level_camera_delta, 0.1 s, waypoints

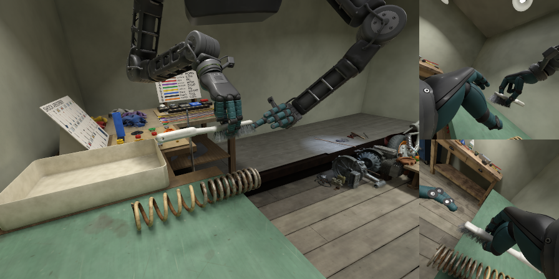R 37 147 467, 1 100 -4, 36 -4 -93, 12, tips 15 32 124, 24 59 125, 6 59 125, -10 43 56. L 129 157 540, -87 18 -45, -31 52 80, 84, tips 15 3 124, 21 -96 125, 4 -97 125, -13 -97 122. Base. Camera 1182, -2 35 94, 100 7 0

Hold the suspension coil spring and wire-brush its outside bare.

R499499500500499499488t502520493i498489496m500489495r500500500 L500499499500500500500t500501499i500500500m500500500r500500500 B500500520
